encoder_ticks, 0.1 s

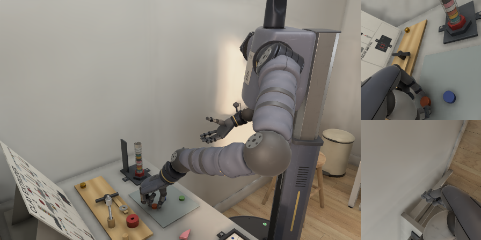R joints -60 19 -12 128 -69 -15 -124, 272 -201 96, 94 32 11, 20 -25 -95, 96, tips 15 -12 123, 21 106 124, 4 106 125, -13 107 122, -28 104 102. L joints 29 67 -71 111 16 -40 63, 440 292 22, 0 0 -100, -99 17 0, 8, tips 15 -29 125, 16 -61 127, 7 -43 74, -10 -40 66, -21 -39 59. Torso joints 727. Base. Camera 279 1027 638, 9 -92 -38, -100 -10 0
1370,2268,1914,3500,1264,1876,633,96,15,-12,123,21,106,124,4,106,125,-13,107,122,-28,104,102,2383,2809,1237,3316,2236,1590,2768,8,15,-29,125,16,-61,127,7,-43,74,-10,-40,66,-21,-39,59,727,0,0,2048

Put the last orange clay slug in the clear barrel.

1371,2268,1913,3500,1264,1875,633,96,15,-12,123,21,106,124,4,106,125,-13,107,122,-28,104,102,2383,2809,1236,3316,2236,1590,2768,0,16,-35,123,17,-53,124,7,-43,72,-10,-40,64,-21,-40,57,727,0,0,2048
